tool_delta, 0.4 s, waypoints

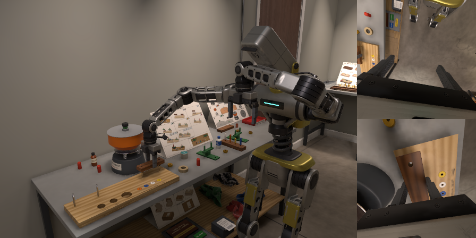R -162 685 1350, -1 100 0, 66 1 -75, 45. L 260 380 1154, 0 100 0, 66 0 -75, 110. Base. Camera 773, -1 31 95, 100 3 0

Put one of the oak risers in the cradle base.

R500500506500500500490 L500500500 B500500500
